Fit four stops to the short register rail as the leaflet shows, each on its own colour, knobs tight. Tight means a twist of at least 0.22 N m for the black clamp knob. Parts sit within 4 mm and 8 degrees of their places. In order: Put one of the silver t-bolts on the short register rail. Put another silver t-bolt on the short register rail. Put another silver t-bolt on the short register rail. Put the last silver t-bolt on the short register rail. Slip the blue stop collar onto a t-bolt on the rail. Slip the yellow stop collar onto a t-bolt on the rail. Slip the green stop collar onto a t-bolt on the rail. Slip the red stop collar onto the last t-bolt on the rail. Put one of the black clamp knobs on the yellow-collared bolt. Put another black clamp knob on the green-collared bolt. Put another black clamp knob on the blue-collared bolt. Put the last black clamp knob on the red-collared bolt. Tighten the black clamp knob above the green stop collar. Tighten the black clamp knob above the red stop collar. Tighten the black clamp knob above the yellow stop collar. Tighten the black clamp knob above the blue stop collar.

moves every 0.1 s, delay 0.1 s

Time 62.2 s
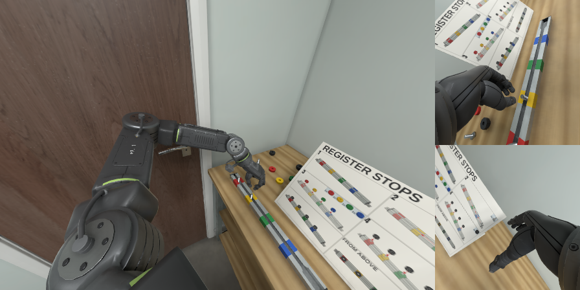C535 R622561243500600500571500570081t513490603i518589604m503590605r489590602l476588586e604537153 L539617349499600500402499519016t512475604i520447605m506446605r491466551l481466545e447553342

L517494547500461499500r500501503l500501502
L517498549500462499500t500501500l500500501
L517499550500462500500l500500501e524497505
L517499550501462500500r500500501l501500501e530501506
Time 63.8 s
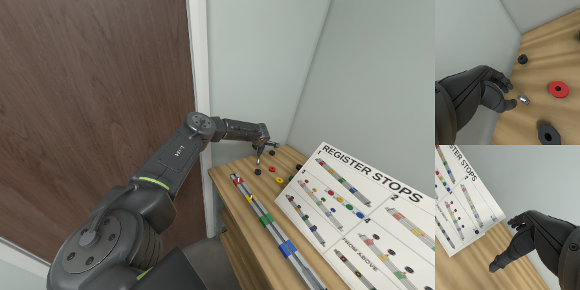C535 R622561242500600500571500570081t513490603i518589604m503590605r489590602l476588586e604538152 L558623402500600500465500406021t512477604i520444605m506444605r491466556l482467550e487556343

L499503499
hold
hold
hold
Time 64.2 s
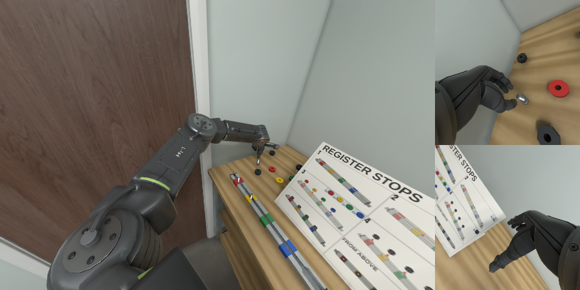C535 R622561242500600500571500570081t513490603i518589604m503590605r489590602l476588586e604538152 L558624402500600500465500406021t512477604i520444605m506444605r491466556l482467550e487557343

L499499499
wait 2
L500507499
L502514499t500498500i500503500m500502500
L502518499t500496500i500505500m500505500
L501517499t500496500
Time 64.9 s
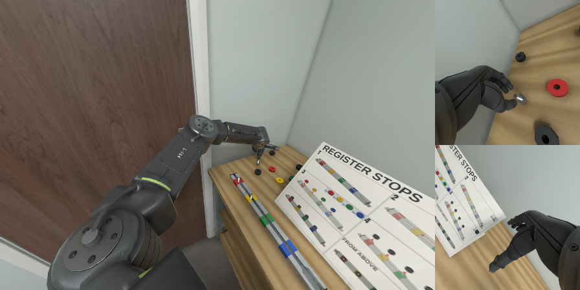C535 R622561242500600500571500570081t513490603i518589604m503590605r489590602l476588586e604538153 L558627402500600500465500406019t513476604i520445605m505445605r491466556l482467550e488558343

L499512500t500496500i499505500m500505500
L499508499t500496500i500505500m500505500
Lt500496500i500505500m500505500
Lt500496500i500505500m500505500
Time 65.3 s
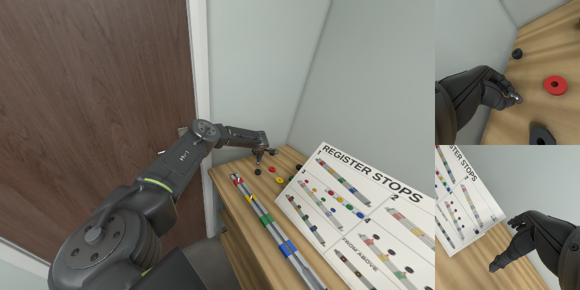C535 R622561242500600500571500570081t513490603i518589604m503590605r489590602l476588586e604538152 L559631402500600500465500406006t513471604i520452605m506452605r491466556l482467550e489561343

Lt500496500i500506500m500505500
Lt500500499i500502500m500501500
Lt501495498i499503498m500502498r500500499l500500499
Lt501492497i498503498m499503498r500500497l501500498
